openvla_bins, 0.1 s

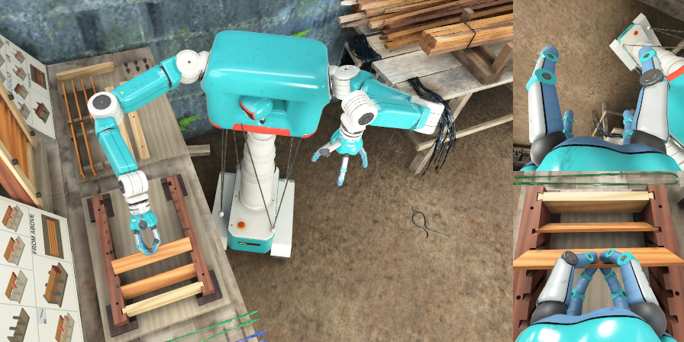R -323 243 1235, 19 96 19, -87 8 49, 8, tips 0 -11 123, 12 0 123, 0 10 123, -11 0 122. L 239 -28 1162, -6 58 81, -99 -12 1, 126, tips 0 73 123, 73 0 123, 0 -73 123, -73 0 123. Base. Camera 1253, 6 -58 -81

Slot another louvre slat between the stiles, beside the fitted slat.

128 129 129 128 128 128 0 128 128 128 128 128 128 128 128 128 128 128 128 128 128 128 128 128 128 255 128 128 128 128 128 128 128 128 128 128 128 128 128 128 128
